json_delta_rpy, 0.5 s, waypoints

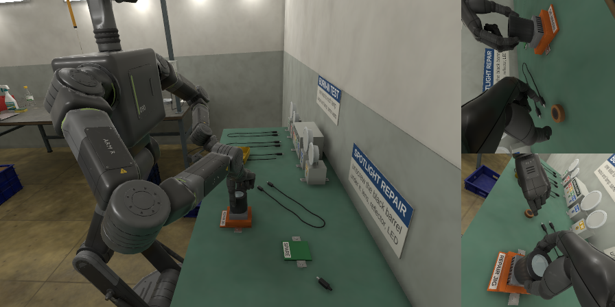R 336 -41 92, -1 0 -100, 26 97 0, 51, tips 16 13 124, 24 79 125, 7 80 125, -10 42 56, -22 41 51. L 318 170 55, 54 31 -79, -50 86 0, 34, tips 15 -13 124, 15 -80 126, 7 -44 75, -10 -40 66, -21 -39 59. Base. Camera 428 -757 587, -13 90 -42, 99 12 -6

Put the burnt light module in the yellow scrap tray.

{"right": {"position": {"x": 1.9, "y": -1.5, "z": -1.7}, "rotation": {"roll": -0.2, "pitch": -1.1, "yaw": -60.0}, "grip": 0.38, "thumb": {"thumb_x": 1.3, "thumb_y": 31.4, "thumb_z": -7.0}, "index": {"index_x": -2.0, "index_y": -17.0, "index_z": -2.9}, "middle": {"middle_x": -0.6, "middle_y": -16.9, "middle_z": -4.2}, "ring": {"ring_x": -0.9, "ring_y": 0.7, "ring_z": -0.7}, "little": {"little_x": 0.4, "little_y": -0.2, "little_z": 0.1}}, "left": {"position": {"x": -0.3, "y": 0.4, "z": 0.4}, "thumb": {"thumb_x": 0.2, "thumb_y": 0.1, "thumb_z": 0.0}, "index": {"index_x": 0.2, "index_y": -0.3, "index_z": 0.0}, "middle": {"middle_x": 0.0, "middle_y": 0.8, "middle_z": -0.4}, "ring": {"ring_x": -0.1, "ring_y": 0.0, "ring_z": -0.2}, "little": {"little_x": 0.3, "little_y": -0.1, "little_z": -0.9}}, "base": {"forward": 0.0, "left": -0.1, "turn_left": 0.0}}
